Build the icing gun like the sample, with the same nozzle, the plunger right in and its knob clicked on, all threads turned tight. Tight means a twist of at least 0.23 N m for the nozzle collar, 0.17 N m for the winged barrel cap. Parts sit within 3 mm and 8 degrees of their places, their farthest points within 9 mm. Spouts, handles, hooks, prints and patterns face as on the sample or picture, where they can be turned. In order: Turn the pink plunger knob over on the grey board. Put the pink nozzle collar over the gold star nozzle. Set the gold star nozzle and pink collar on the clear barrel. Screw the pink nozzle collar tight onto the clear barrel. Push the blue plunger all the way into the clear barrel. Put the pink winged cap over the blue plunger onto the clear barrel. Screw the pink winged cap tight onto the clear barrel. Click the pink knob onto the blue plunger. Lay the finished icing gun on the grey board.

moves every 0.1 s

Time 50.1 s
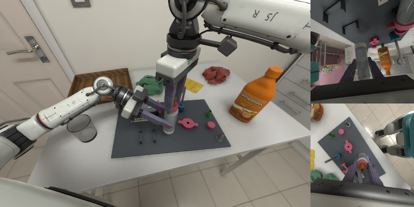C545 R515570317499600501440500420039e581515282 L517588316588542478524500597045e397578290 E514545

R500500500500513500500
R500500500500528500500
R500500500500540500500
R500500500500548500500
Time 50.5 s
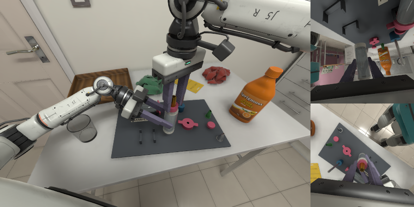C545 R515570317500600501415500448039e581513282 L517588316588542478524500597045e398578290 E514545

R500500500500552500500e500490496
R500500500500553501500
R500500500500552501500
R500500500500552500500
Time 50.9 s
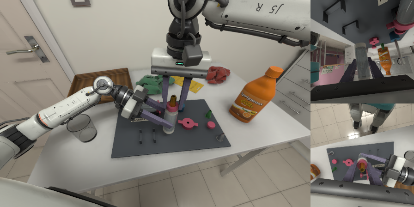C545 R515570317500600501403499525039e581510280 L517588316588542478524500597045e398578290 E514545

R500500500500552500500e499489496
R500500500500552500500
R501500500500553501500
R501500500500553500500
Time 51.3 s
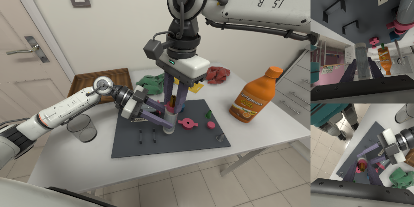C545 R515570317500600500451499587039e580506279 L517588316588542478524500597045e398578290 E514545

R501500500500552500500e497487494
R500500500500552500500
R500500500500552500500
R500500500500552500500
